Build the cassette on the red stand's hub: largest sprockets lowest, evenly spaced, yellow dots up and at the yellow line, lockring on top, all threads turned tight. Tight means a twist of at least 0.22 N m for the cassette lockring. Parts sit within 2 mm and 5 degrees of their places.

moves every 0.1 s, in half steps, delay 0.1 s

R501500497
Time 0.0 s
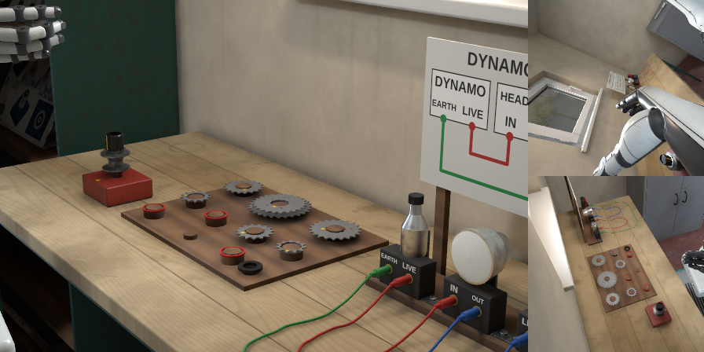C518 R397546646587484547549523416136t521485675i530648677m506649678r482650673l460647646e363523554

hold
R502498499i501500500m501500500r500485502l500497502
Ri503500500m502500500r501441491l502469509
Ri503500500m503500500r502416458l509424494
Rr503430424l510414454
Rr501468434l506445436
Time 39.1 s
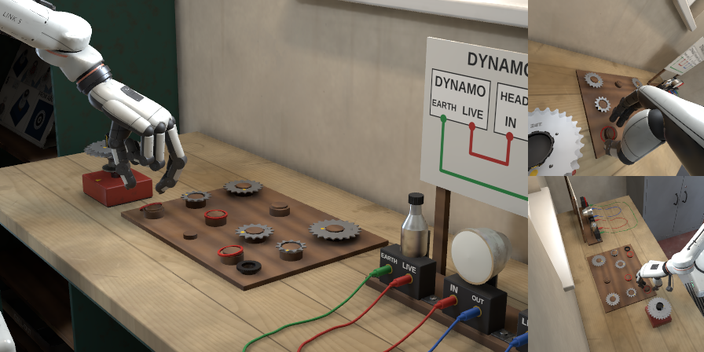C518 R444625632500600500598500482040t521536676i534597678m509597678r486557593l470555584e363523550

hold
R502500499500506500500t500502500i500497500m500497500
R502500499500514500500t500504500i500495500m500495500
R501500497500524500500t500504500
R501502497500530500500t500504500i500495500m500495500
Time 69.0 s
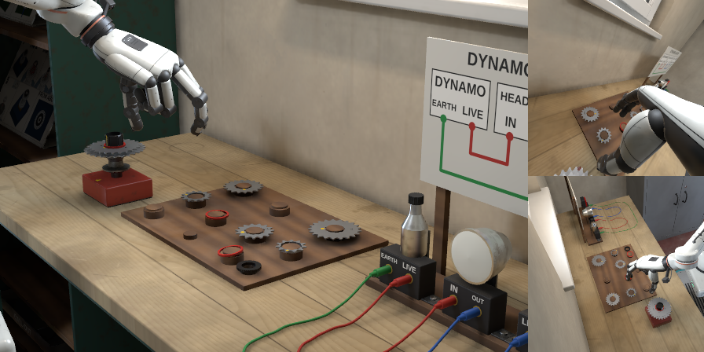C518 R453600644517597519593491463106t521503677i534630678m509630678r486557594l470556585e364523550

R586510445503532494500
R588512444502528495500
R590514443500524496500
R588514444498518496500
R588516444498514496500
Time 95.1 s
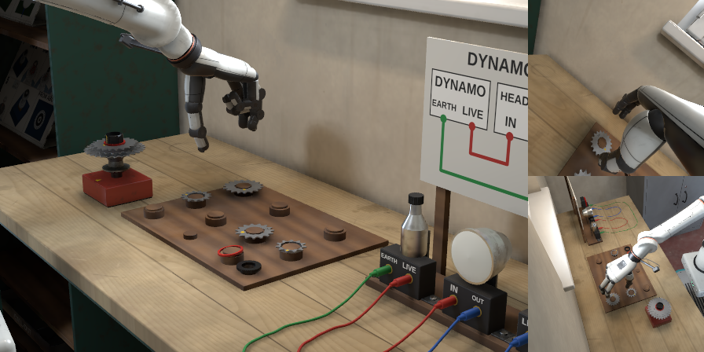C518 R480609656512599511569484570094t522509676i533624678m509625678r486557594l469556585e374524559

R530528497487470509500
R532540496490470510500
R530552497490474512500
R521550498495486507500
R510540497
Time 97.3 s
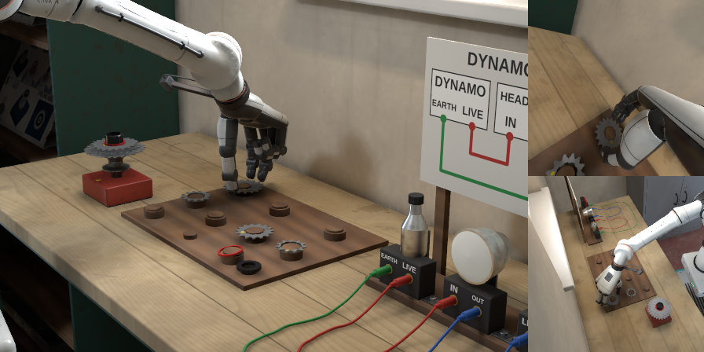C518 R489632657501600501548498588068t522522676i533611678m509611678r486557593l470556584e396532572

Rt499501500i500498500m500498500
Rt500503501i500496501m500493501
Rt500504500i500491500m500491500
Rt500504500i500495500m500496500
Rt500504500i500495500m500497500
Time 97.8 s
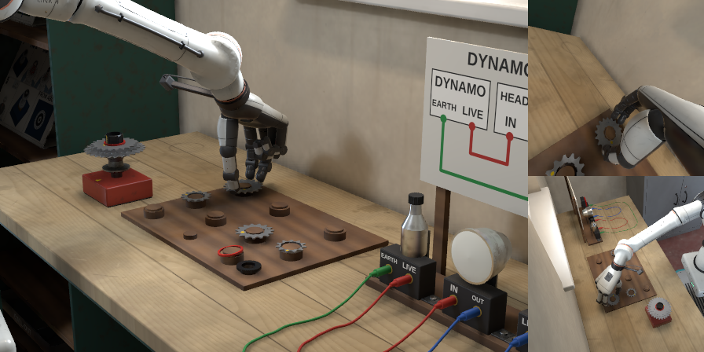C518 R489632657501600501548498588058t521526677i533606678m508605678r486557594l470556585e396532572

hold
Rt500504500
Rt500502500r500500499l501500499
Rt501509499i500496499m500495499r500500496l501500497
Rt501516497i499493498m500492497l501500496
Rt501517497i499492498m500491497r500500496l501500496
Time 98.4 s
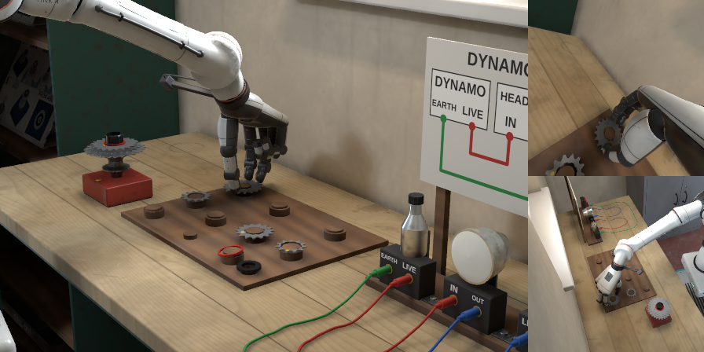C518 R489632657501600501548498588053t521528677i533601678m508603678r486557593l470556584e396532572

Rr500500496l501501496
Rr500500496
Rr500501496l500501497
Rr500501496l500501497
hold
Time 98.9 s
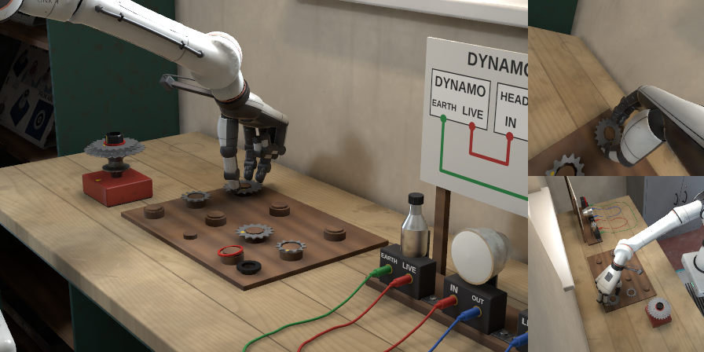C518 R489632657501600501548498588052t522529677i533601678m508603678r486557586l470557578e396532572

Ri499493499r500501496l500501497
hold
Rt501516497r499501497l500501497
R499496498
R499488498t501517497r499502498
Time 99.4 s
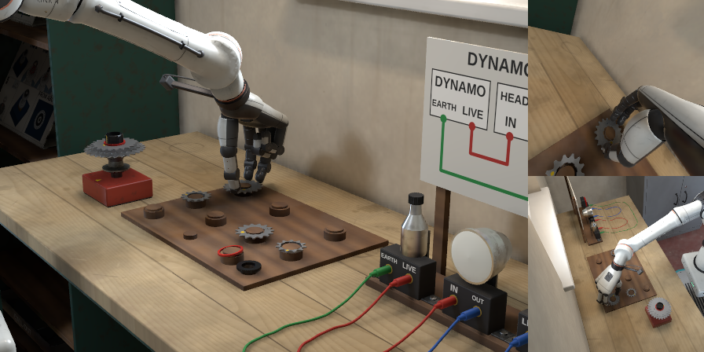C518 R489632657501600501548498588052t522529677i533601678m508603678r486558581l469559574e396532572

R497476499
R493454499502502499500
R484434500502504499500
R465422498505512493500
R445422500511520487500
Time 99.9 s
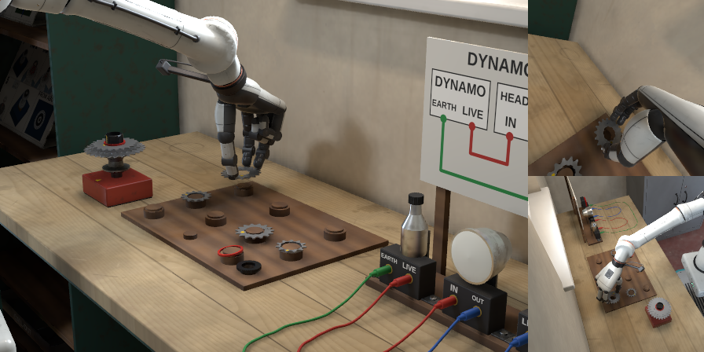C518 R487623657502600502549497587052t522529677i533601678m508603678r486560580l469559573e392530569

R437436502513524486500
R439454501511526487500
R446468501511526492500
R454474502509522495500
R458480502506520499500
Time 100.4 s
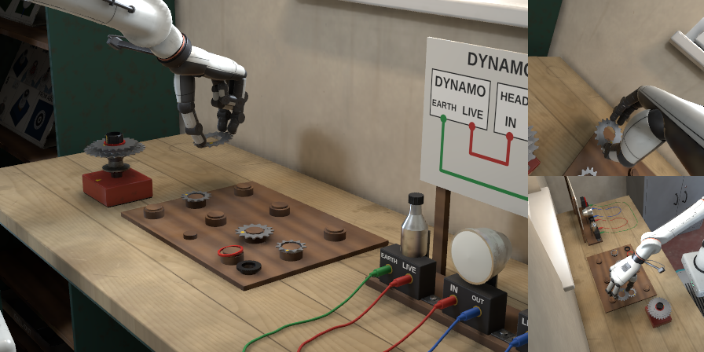C518 R473607658515598512567481572052t522529677i533601678m508603678r486560580l469559573e370524557

R456482503504520500500
R454482504504522500500
R454484504504522503500
R447486503505526504500
R438486503505532504500
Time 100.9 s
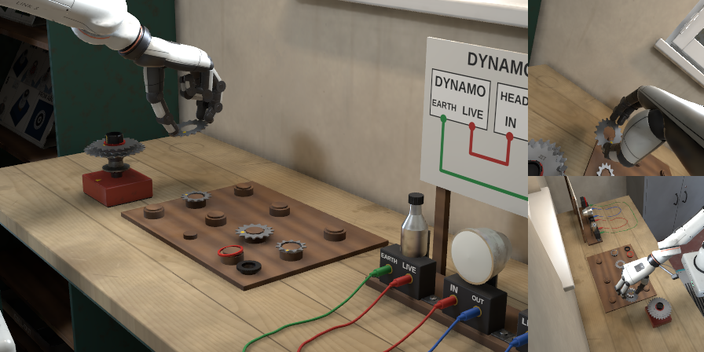C518 R461602659519597515580476556052t522529677i533601678m508603678r486560580l469559573e363523549

R432486504505534504500
R430488505503536505500
R431492507500536509500
R432496509497536511500
R434502508490534512500
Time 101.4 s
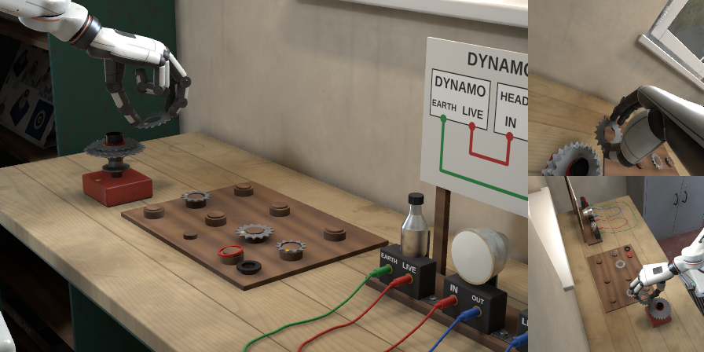C518 R443599660520597515594477525051t522529677i533601678m508603678r486560580l469559573e362524545

R436506507487532514500
R443514508486526512500
R455520506487516509500
R471520502491510509500
R487512500
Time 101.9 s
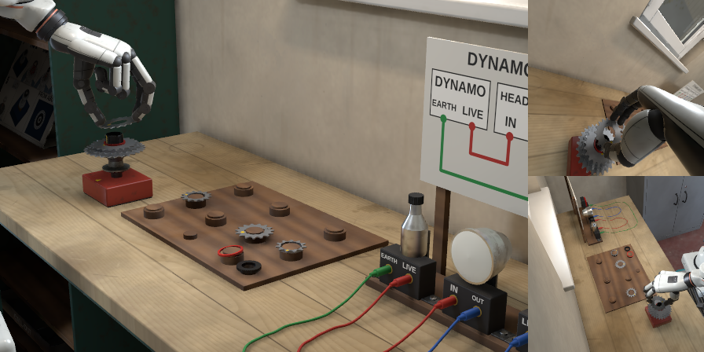C518 R427601662515599502599485501051t522529677i533601678m508603678r486560580l469559573e365523556

R496506497497500504500
hold
R499500498
hold
hold
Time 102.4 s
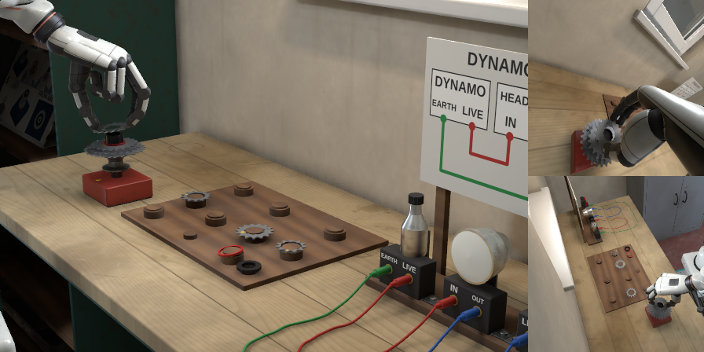C518 R425603662512599500599488500051t522529677i533601678m508603678r486560580l469559573e366524558

R499506494
R500514491
R499514494
R501510497
R504504498
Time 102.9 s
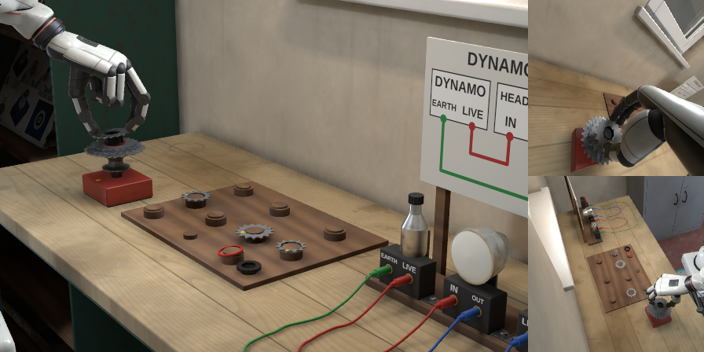C518 R425606662512599500599488500051t522529677i533601678m508603678r486560580l469559573e366523557

R505502497
R509502495500500504500
R512502496500500509500
R512502496499500512500
R508500498499500514500
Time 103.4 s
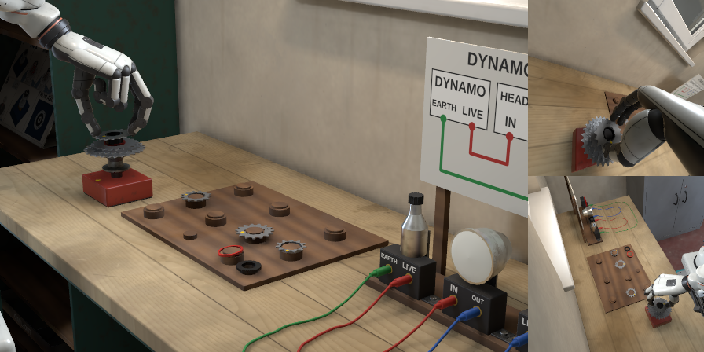C518 R426606662509600501600491500051t522529677i533600678m508602678r486560580l469559573e366524558

R504502498499500512500
R501502497501502506500
hold
R499498498501500502500
hold
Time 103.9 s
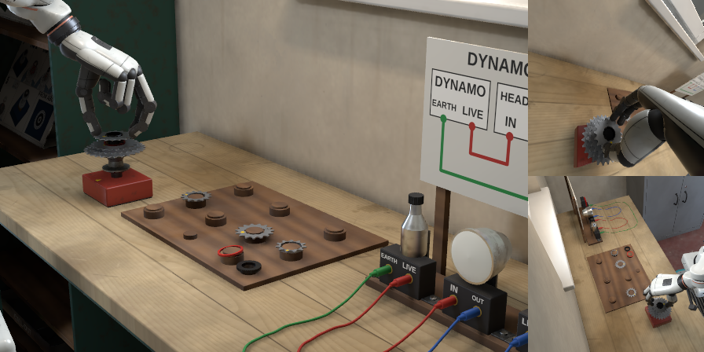C518 R427607662500600500600500499051t522529677i533600678m508602678r486560580l469559573e367524559

R499498498500500500500
R499500498
R501504497
R501510497
R499512498
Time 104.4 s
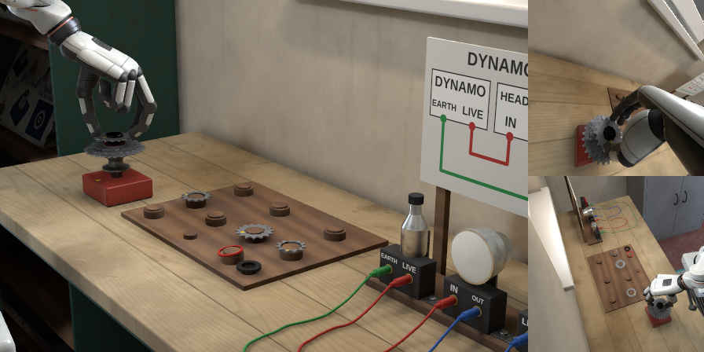C518 R427608662500600500600500500051t521529677i533600678m508603678r486560580l469559573e367524559

R499510498
R499506498
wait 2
Rt501515497i500494499m500493498r500501500l500500501
Rt501508499i500499500m500497499r500499505l501498503
Rt501500500i500504500m500502500r500497512l501499506
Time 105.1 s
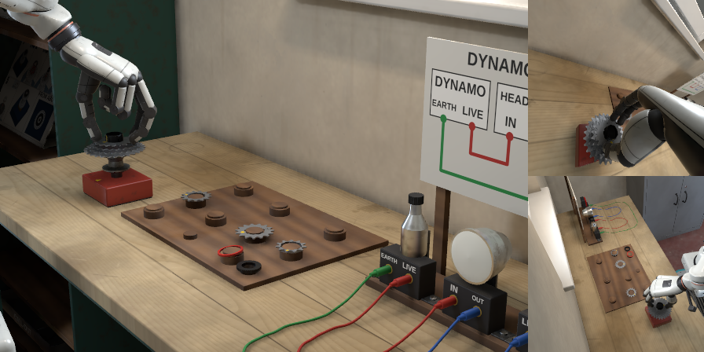C518 R426610662500600500600500500051t521529677i533600678m509603678r486560580l469559573e367524559

R501500497t500497500i500506500m500503500l501498506
Ri500506500m500503500r500499504l500499504
Rt500496500i500505500r500500503l500499502
Ri500502500r500500503l500500502
Ri500499500l501500502
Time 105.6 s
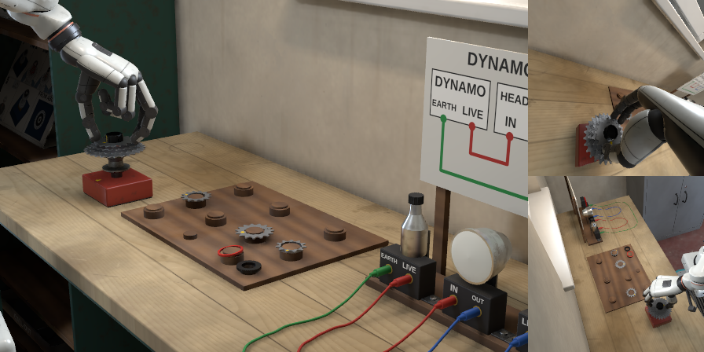C518 R426610662500600500600500500058t521527677i533607678m509606678r486557591l469556580e367524559

Rl501500502
Rl501500502
R499486498l500500502
R499468498
R508458485502500499500t500501500l500499501
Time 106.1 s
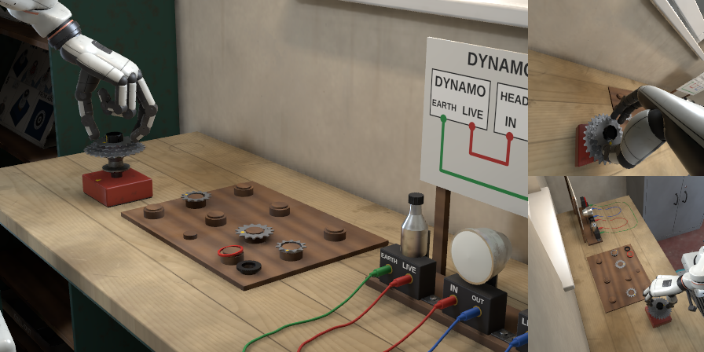C518 R426608662500600500600500500059t521526677i533606678m509606678r486557594l469556583e367524559

R524462460505500497500l501499501
R539474436508500494500
R551490416512500489500
R555504407513500486500
R557510404510500485500
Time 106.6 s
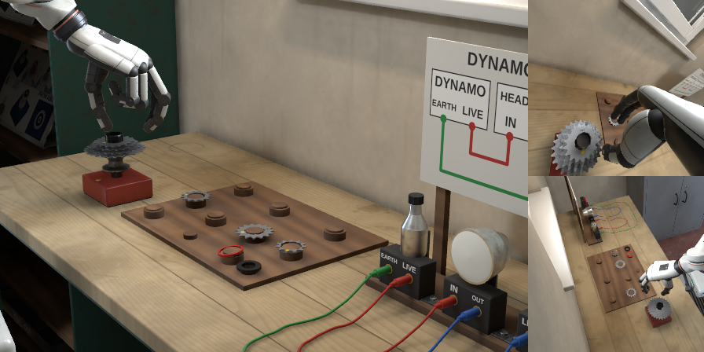C518 R434601650504600506600496500059t521526677i533606678m509607678r486557594l470555584e362523545

R558512408507502487500
R558514408502502490500
R557516411498502492500
R558518410496502493500
R560520409494502494500
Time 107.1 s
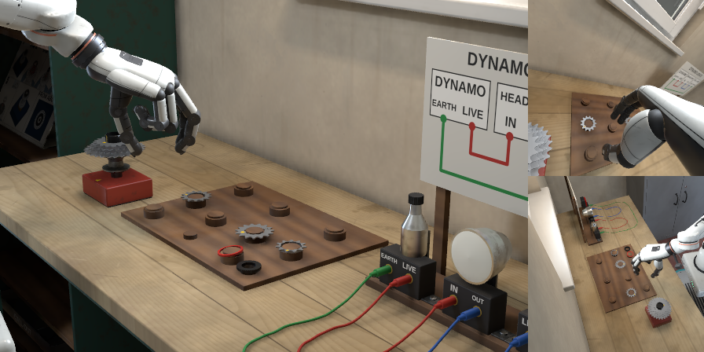C518 R452606623514598512599486500059t521526677i533606678m509607678r486557594l470555584e350527531

R559520412494502494500
R559522412494502497500
R560524409495502498500
R561524411494502501500
R560526413491502505500
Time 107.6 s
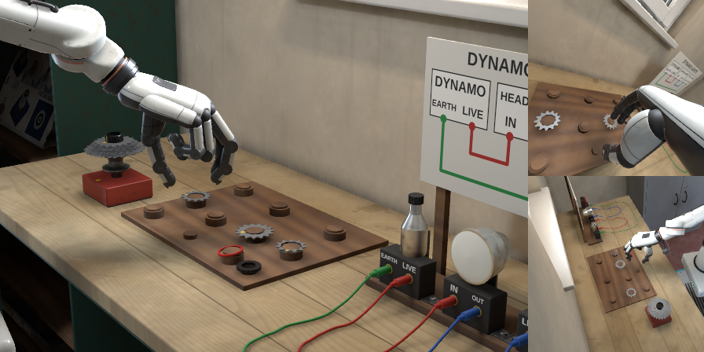C518 R469612598514599507599486500059t521526677i533606678m509607678r486557594l470555584e341528537

R561530415491502509500
R561536415490502512500
R550538428492502511500
R533536451495502507500
R517526473
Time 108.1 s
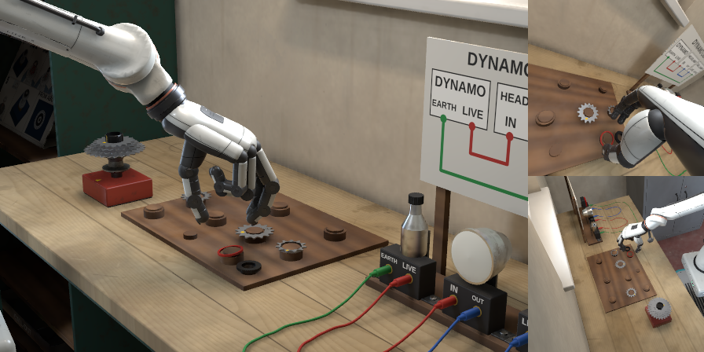C518 R483621577503600501600497500059t521526677i533606678m509607678r486557594l470555584e352524548

R509514486
hold
hold
hold
hold
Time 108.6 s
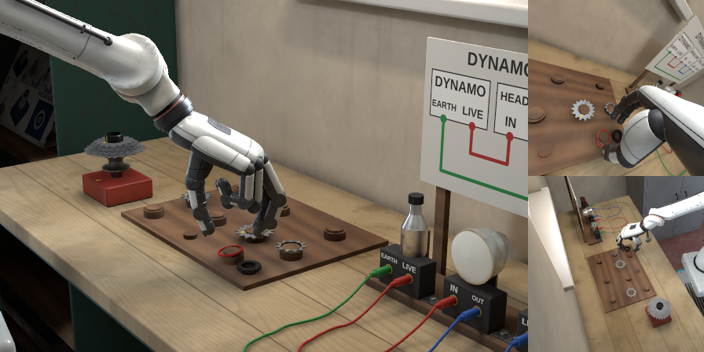C518 R485624575503600500600497500059t521526677i533606678m509607678r486557594l470555584e356524550

R500500500
hold
R498500501
hold
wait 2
R496504500500500496500t500506500i500495500m500494500
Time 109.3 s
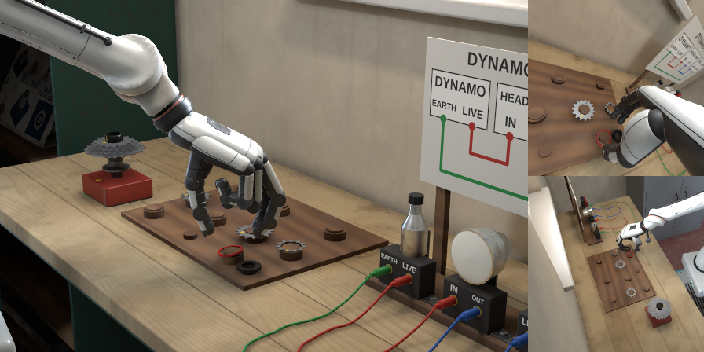C518 R485624575503600500600497500059t521526677i533606678m509607678r486557594l470555584e356524549

R490508498499500489500t500511500i500489500m500488500
R486512499499500485500t500512500i500488500m500487500
R484512500499500485500t500509500i500495500m500494499
R488516499501500488500t500503500i500496500m500496499
R494520501t500499500i500499500
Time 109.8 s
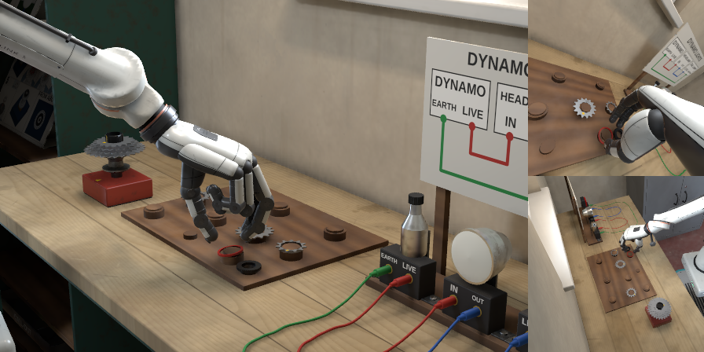C518 R483627575513599499599487500034t522539677i533594678m509594678r486557594l470555584e351524548

R498520501t500506498i500495499m500494499r500500498l500500499
R501516502t500502500i500499500m501500500r500501500l500500501
R500510500t500507498i500497499m500498499r500500499l500500499
Rt500498501i500501501m500503501r500500501l500500501
hold
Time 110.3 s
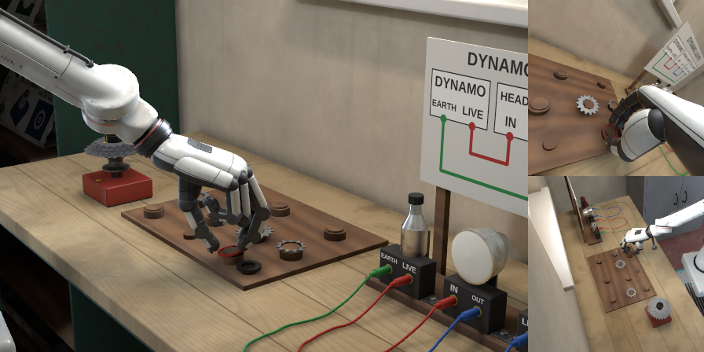C518 R482631575515599500599485500027t522543676i533591678m509591677r486557593l470555584e352524548

Rm500502501
Rt500501500i500497500m500498500l501500500
R504498498t500505500i500494500m500495500
R505498497499500503500i500494500
Rt500504500i500494500m500495500
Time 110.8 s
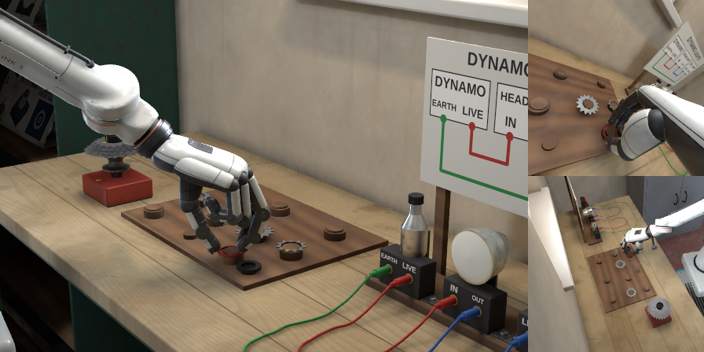C518 R483631575515599499599485500023t522544676i534588678m509589678r486557594l470555585e352524548

Rt500504500m500495500
Rt500504500
Rt500504499i500496499m500498499r500500499l500500499
Rt500507498i499496498m500497498r500500496l500501497
Rt499500500i500501500m501500500r500501500l500500501
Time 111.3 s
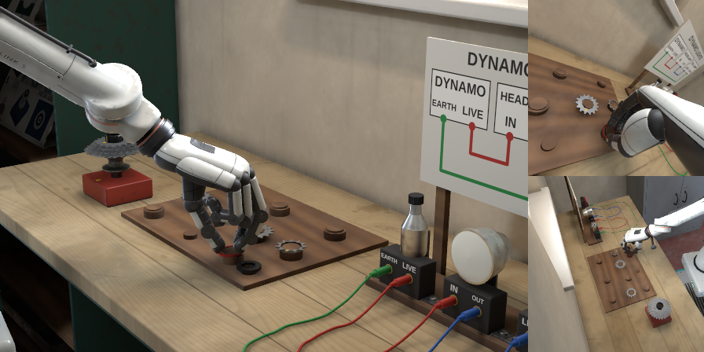C518 R483631575514599499599486500011t522550676i534582678m509583677r486557593l470555584e353524548

Ri500502501m500501501r500500501l500500501
hold
Rt500495501i500504500m500504501
R500498500t500490500i500509499m500509500
Rt500490500i500510500m500510500
hold
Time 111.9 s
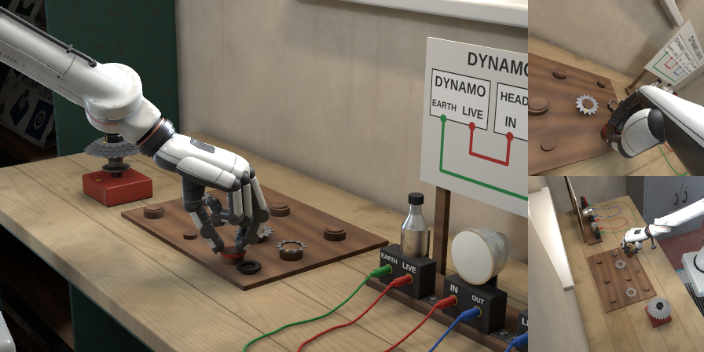C518 R483631575514599499599486500020t521546677i533586678m509587678r486557594l469556584e353524548

hold
hold
hold
R502498499501500502500
R502496499502500504500
R505498497499500507500
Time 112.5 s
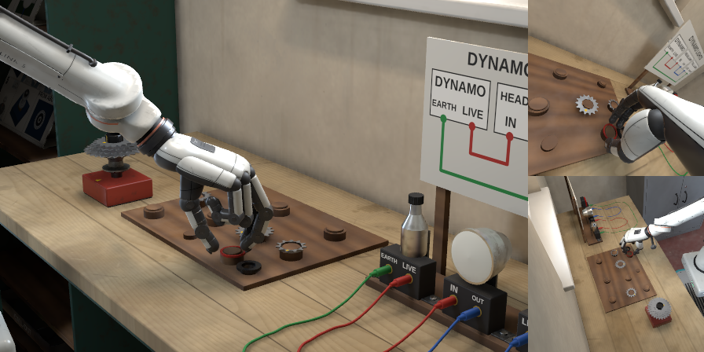C518 R483631575514599500599486500033t521539676i533593678m509594678r486557594l469556584e353524549

R507500496499500512500
R508502498500500513500
R506504499501500511500
R504504500501500506500
R502502499
